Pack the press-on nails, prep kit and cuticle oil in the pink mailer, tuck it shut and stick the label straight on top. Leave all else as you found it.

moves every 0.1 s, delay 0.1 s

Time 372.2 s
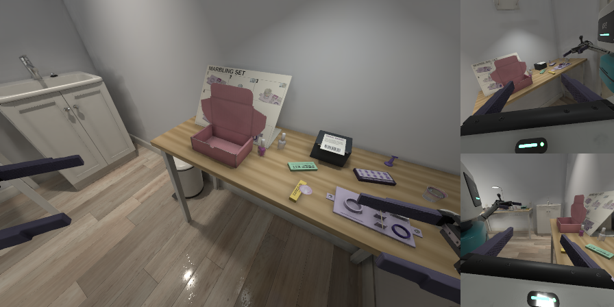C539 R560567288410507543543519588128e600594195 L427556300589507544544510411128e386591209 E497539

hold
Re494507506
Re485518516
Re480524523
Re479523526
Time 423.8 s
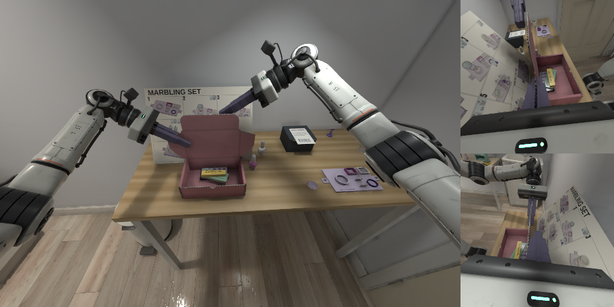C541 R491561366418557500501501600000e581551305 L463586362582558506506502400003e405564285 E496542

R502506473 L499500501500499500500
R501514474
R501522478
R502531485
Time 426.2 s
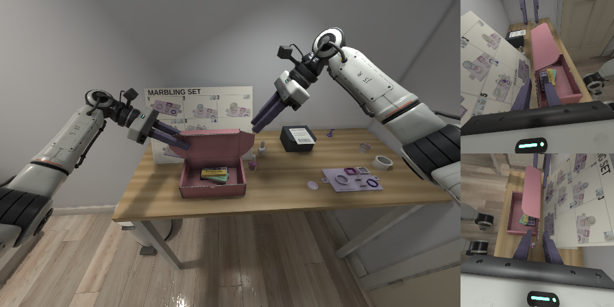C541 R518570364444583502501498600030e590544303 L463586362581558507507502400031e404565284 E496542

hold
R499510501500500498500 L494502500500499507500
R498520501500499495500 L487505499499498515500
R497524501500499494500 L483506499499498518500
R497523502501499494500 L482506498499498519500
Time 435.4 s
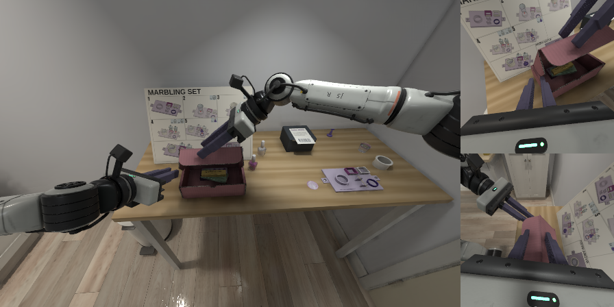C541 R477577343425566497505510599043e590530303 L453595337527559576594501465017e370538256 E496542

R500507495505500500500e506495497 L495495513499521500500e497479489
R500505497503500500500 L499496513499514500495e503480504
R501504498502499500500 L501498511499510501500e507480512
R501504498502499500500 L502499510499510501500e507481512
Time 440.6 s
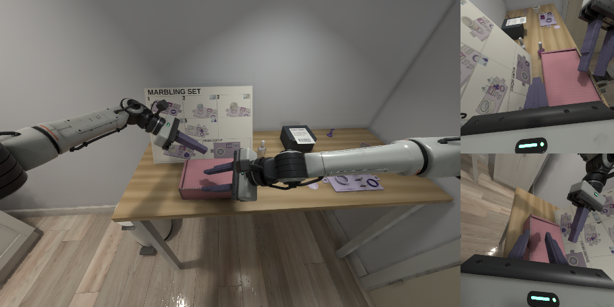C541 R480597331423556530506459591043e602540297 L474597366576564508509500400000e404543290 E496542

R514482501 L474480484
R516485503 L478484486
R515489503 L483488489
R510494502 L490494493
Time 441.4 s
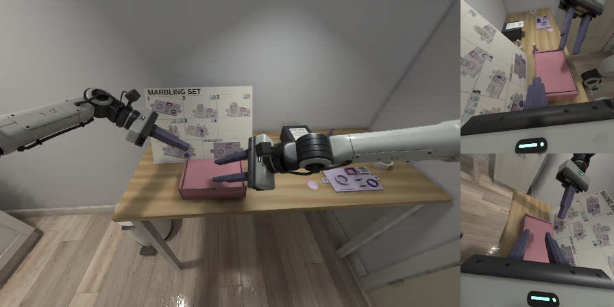C541 R488589333423556530506459591043e609528292 L462588359576564507509500400000e390537282 E496542

hold
R515500507502502497497 L500501499499494501500e492494494
R532500515504504493495 L500501497499488502500
R545500522507507489500e515487483 L501499495499483502500
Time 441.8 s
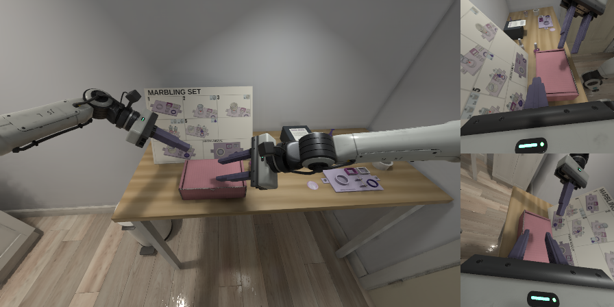C541 R495589336427559534507456590040e612526289 L462588358574565513518500402000e387536279 E496542

R553501527509509486495e518491480 L500501494499479503500
R556500529510510485500e518495480 L499500493499478503500
R558500529510510484497e515497482 L500499493499479502500
R559502529510511484500e514499483 L500500495499483501500
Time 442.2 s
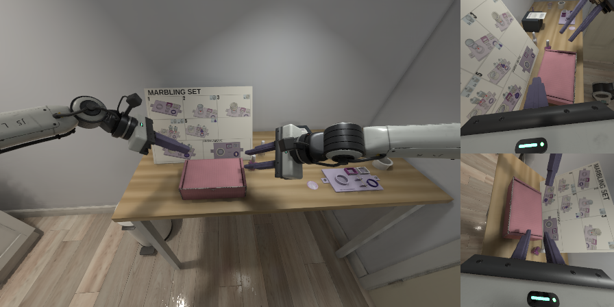C541 R519589349446566552508442581032e619523280 L462588355564569535548500412000e379528270 E496542

R559503528511511484500e512502485 L500500496499489501500
R558504527510511485500e509504488 L500500498499494501500
R558505526510510486500e509506488 Le502492500
R559507525509509486500e511514487
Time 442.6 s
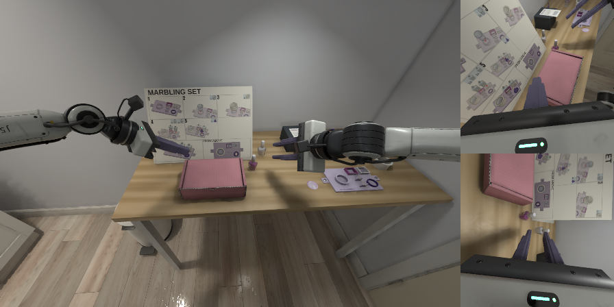C541 R541590359468566567506430571032e623523275 L462588354559569541558500418000e379524268 E496542

R559508524508509487500 L500500500500500500500
R558510523508508489500
R554510521507507490500
R543509515505506492500
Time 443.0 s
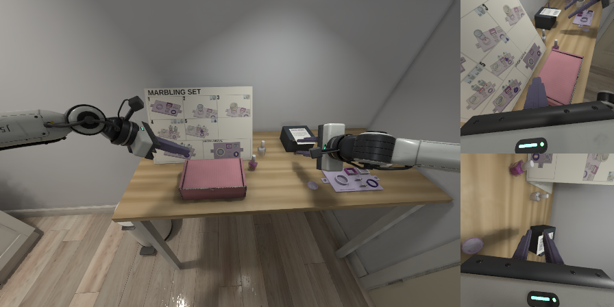C541 R570595371490560579500421561032e628531268 L462588354559569541558500418000e379522268 E496542

R530506510504504495500
R517503506502502497500
R507501503
hold
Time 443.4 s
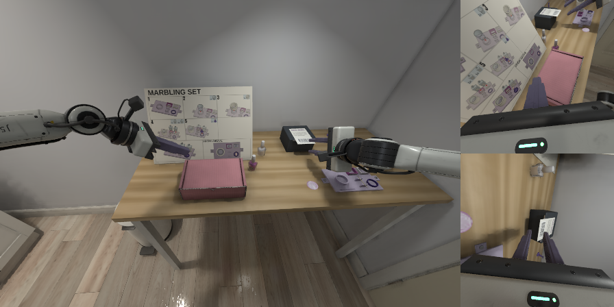C541 R578597374496558581498419558032e629532267 L462588354559569541558500418000e379522268 E496542

hold
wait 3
R499500500
hold
hold
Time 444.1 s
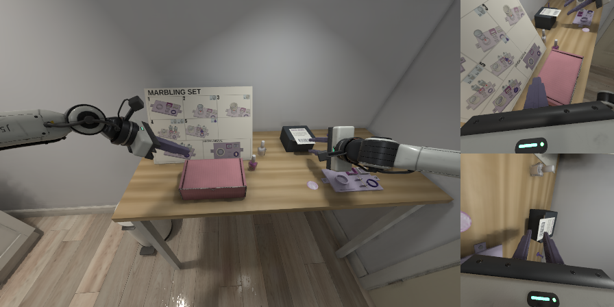C541 R578596374496558581497419558032e629532267 L462588354559569541558500418000e379522268 E496542

hold
R499508507501500500500
R499514514501499500500
R499513517
R499506518
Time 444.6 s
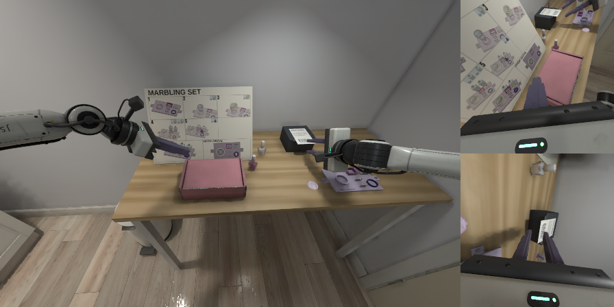C541 R578600377496557582497418557032e628533270 L462588354559569541558500418000e379522268 E496542

R499501518
R499498516
R500494511
R500490506
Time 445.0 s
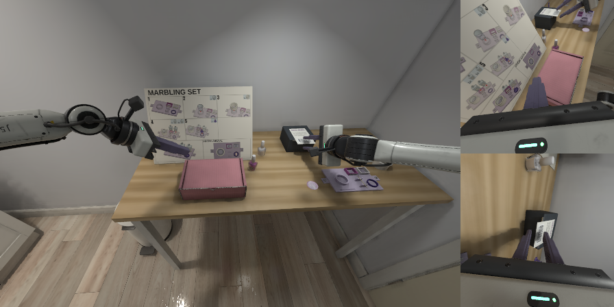C541 R577601385495557582497418557032e624533276 L462588354559570541558500418000e379522268 E496542

R500493503
hold
hold
R500500499500500500468
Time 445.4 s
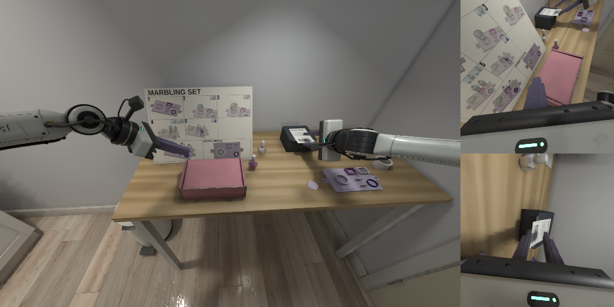C541 R577598387495557582497418557032e624532276 L462588354559569541558500418000e379522268 E496542

hold
hold
hold
hold
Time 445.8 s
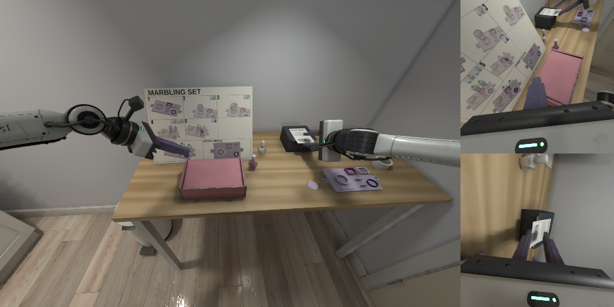C541 R577598386495557582497418557024e624532276 L462588354559569541558500418000e379522268 E496542

hold
hold
hold
R500490495
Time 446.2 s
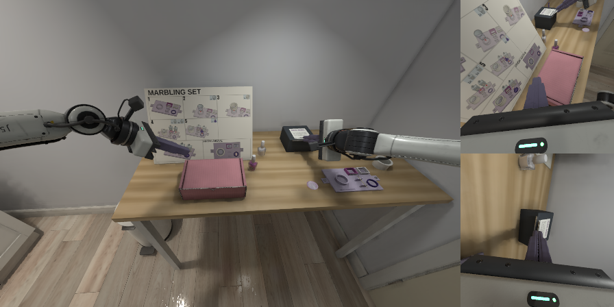C541 R577598387495557582497418557000e624532276 L462588354559569541558500418000e379522268 E496542

R501478491
R501470490
R500470491
R500470493
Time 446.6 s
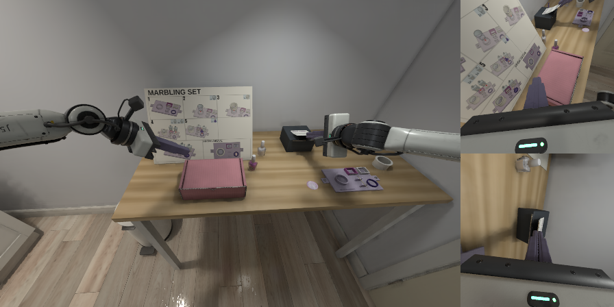C541 R578590384495557582497418557000e626530273 L462588354559569541558500418000e379522268 E496542

R500469493
R496469492
R490471489
R473477484e497490503
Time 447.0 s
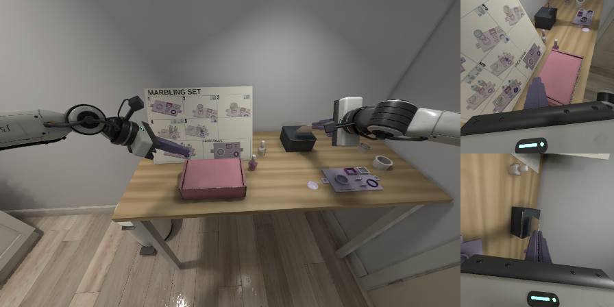C541 R576575379495557582497418557000e628526268 L462588354559569541558500418000e379522268 E496542

R457485479e490487513
R447493478e484486522
R444499478e478487529
R443504478e473488533
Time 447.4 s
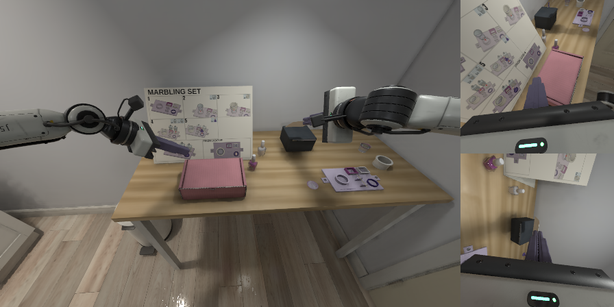C541 R560569371495557582497418557000e624521273 L462588354559570541558500418000e379522268 E496542

R443508479e467490536
R443509480500499500500e460493537
R443510480e455493536
R444511480e450495534
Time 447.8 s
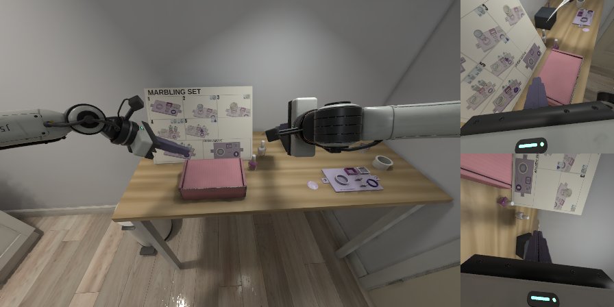C541 R535572362495557582497418557000e610517288 L462588354559570541558500418000e379522268 E496542

R444511479e445498531
R444511479
R444510479
R444509479
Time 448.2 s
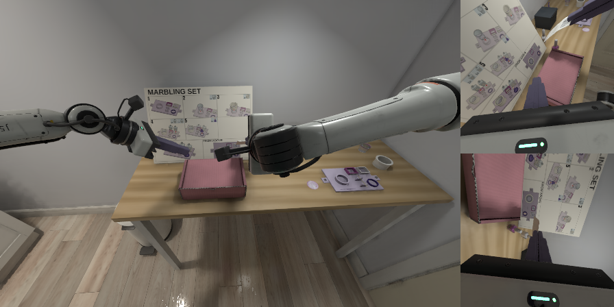C541 R508577351495557582496418557000e579516304 L462588354559570541558500418000e379522268 E496542

R447508480
R458506483
R471504488
R484502494
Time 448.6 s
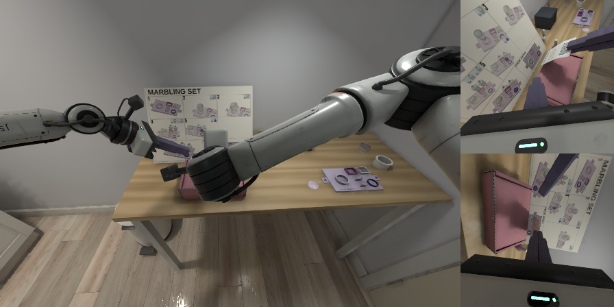C541 R487580343495557582496418557000e558519307 L462588354559570541558500418000e379522268 E496542

R493501498
hold
hold
R500500500
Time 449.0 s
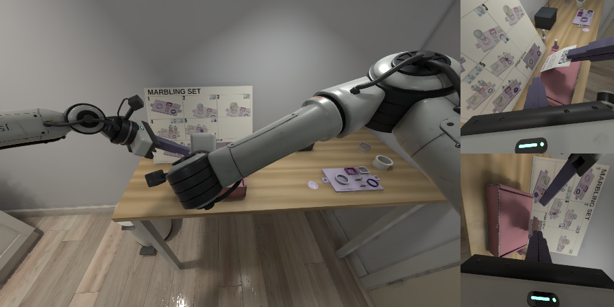C541 R484580342495557582497418557000e557520307 L462588354559569541558500418000e379522268 E496542

hold
R500501500 L501500500
R500507500 L507501501
R499514500 L513502501
R499516498 L516503501
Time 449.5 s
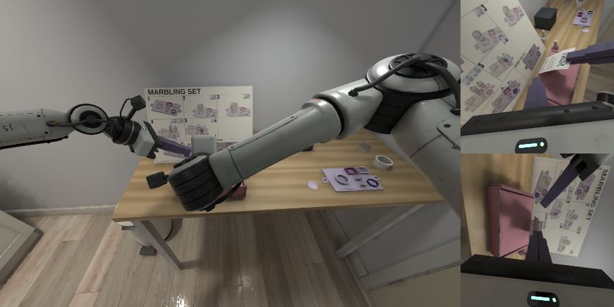C541 R484582342495557582496418557000e557520307 L464588354559569541558500418000e380522269 E496542

R500515496 L516503501501499501500
R501514494 L516505501
R500514492 L515507501500500500500
R500514492e492505500 L514508501
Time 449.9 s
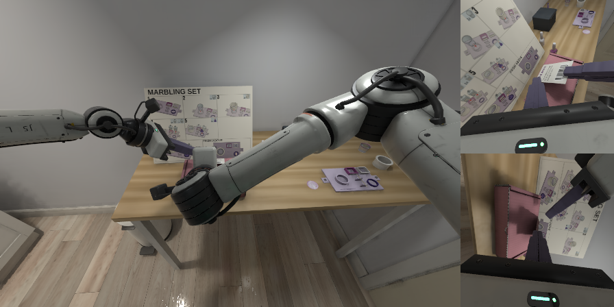C541 R484590339495557582496418557000e554525308 L472590355558570542558500419000e385520274 E496542

R500514492 L513509501
R500514493 L513510500
R501515495 L513510501
R500515497 L513509501
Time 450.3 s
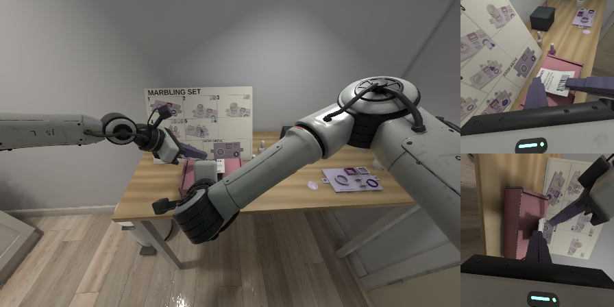C541 R484596337495557582496418557000e552528308 L478595355558570542558500419000e389520278 E496542

R500514498 L512509500
R500509499 L509509500
L506509500
L505508500
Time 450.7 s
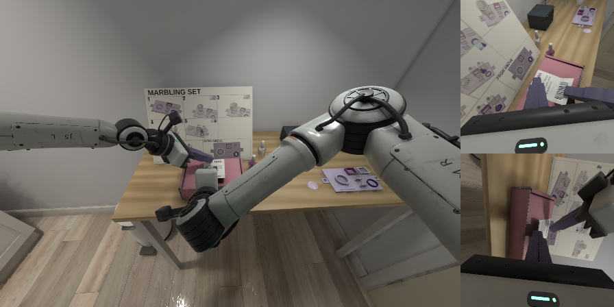C541 R484600336495557582496418557000e551531308 L482599356558570542558500419000e392519281 E496542

L504509500
L501509501
R500500500500500500513 L500508500
hold
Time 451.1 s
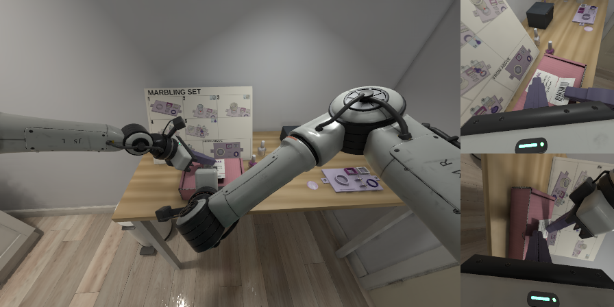C541 R484600336495557582496418557000e551531308 L483602356559569542558500419000e394521283 E496542

L500505499
hold
hold
R500500500
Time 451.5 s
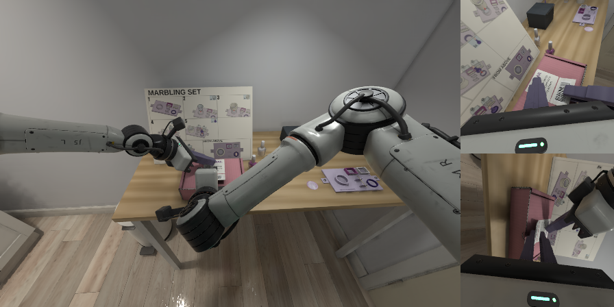C541 R484600336495557582496418557013e551531308 L483602356559569543558501419000e394520283 E496542

R500500500
R500499495
R501498489
R501498487e492496498
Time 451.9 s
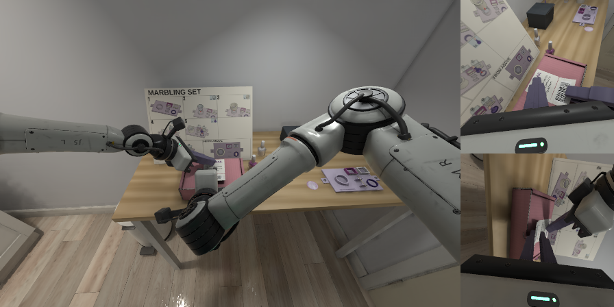C541 R484600334495557582496418557013e550531308 L483602356559569543558501419000e394520283 E496542

R501498487e492492498
R501496488e490488497
R501493489e492488497
R500490491e496490498
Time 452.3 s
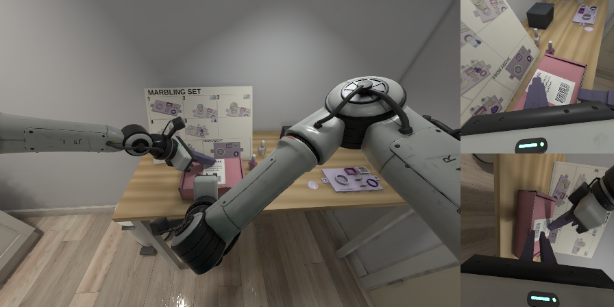C541 R485598329495557582496418557013e547528308 L483602356559569543558501419000e394520283 E496542

R500488494e496488497
R500491497e496485497
R500496499e496488497
Re498492498
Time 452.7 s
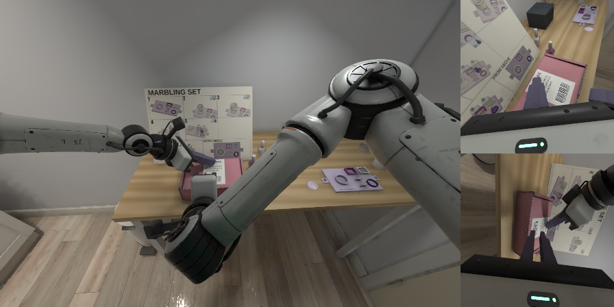C541 R485594326495557582496418557013e545521306 L483602356559569543558501419000e394520283 E496542

hold
hold
hold
R501501513500500500494
R501502525500500500487
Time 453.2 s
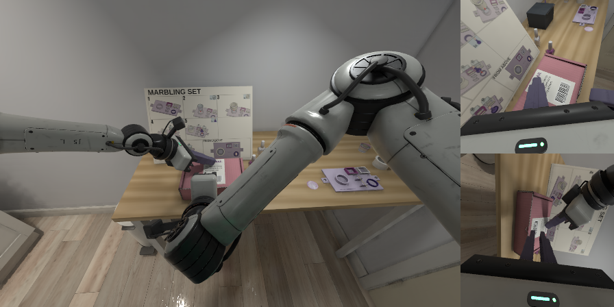C541 R485594327495557582496418557013e546520306 L483602356559569543558501419000e394520283 E496542

R500504529
R500506528
R500509528500500500500
R499511526
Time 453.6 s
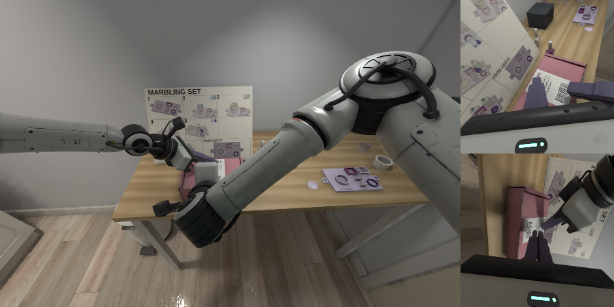C541 R485596339495557582496418557000e550521307 L483602356559569543558501419000e394520283 E496542

R498512520
R499513514
R500512507
R500511501
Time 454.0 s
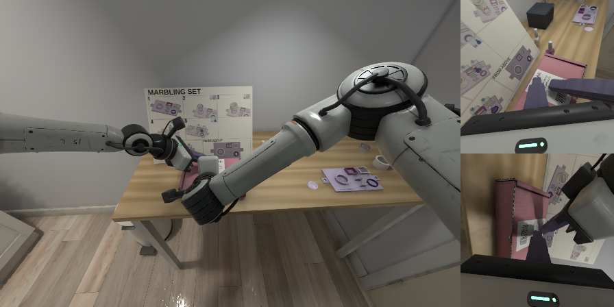C541 R484600347495557582497418557000e550524308 L483602356559569543558501419000e394520283 E496542

R499506500
hold
R500499498
R500494495
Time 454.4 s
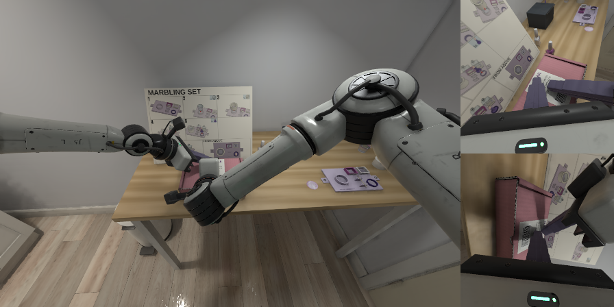C541 R485602347495556583497417556000e550525308 L483602356559569543558501419000e394520283 E496542

R500494486
R501498479
R501507483
R500512492
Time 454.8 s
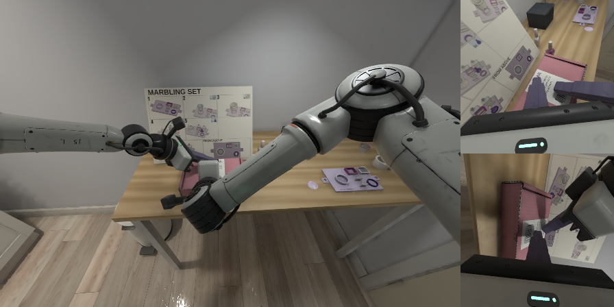C541 R485601340495557582497418557000e549525308 L483602356559569543558501419000e394520283 E496542

R500509497
hold
hold
R502494499 L498493499
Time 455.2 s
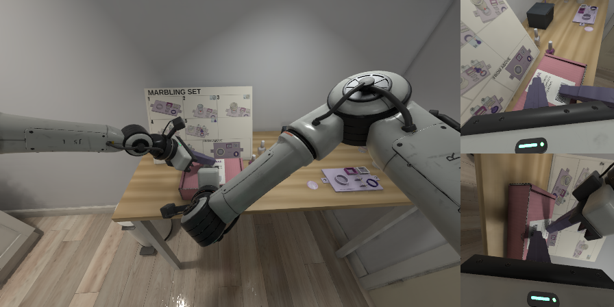C541 R485602340495556583497417556000e548526308 L483602356559569543558501419000e394520283 E496542

R505483498498500500519 L495482497499500501519
R515474496 L486473494500500500500
R526474491500500500538e524476497 L475474488500500500538
R533475490 L468475486
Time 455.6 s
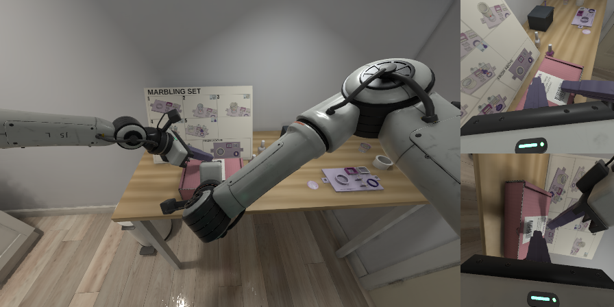C541 R490595338495557582497418557002e556518307 L478594354558570542559500419004e387517276 E496542

R534477490500501500536 L468477486500500500534
R529481491 L473481488
R521486493 L480486491
R513492497500500499500 L488492495
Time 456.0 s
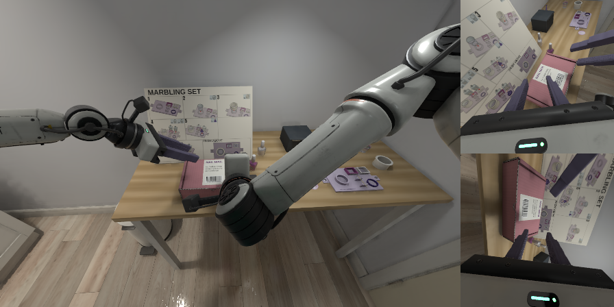C541 R502586334495557582497418557049e566512305 L467585348558569543559501419049e379518266 E496542

R506496499 L495497498
hold
hold
hold
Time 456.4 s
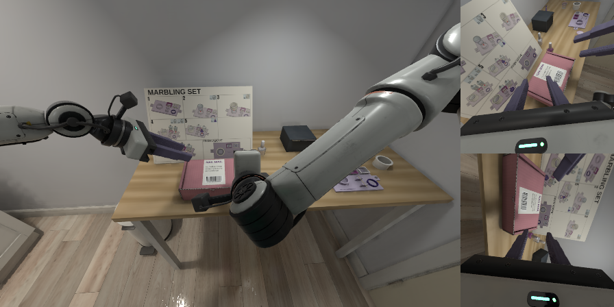C541 R505584333495557582496418557049e570510304 L464583347558569543559501419049e377518263 E496542

hold
hold
hold
hold
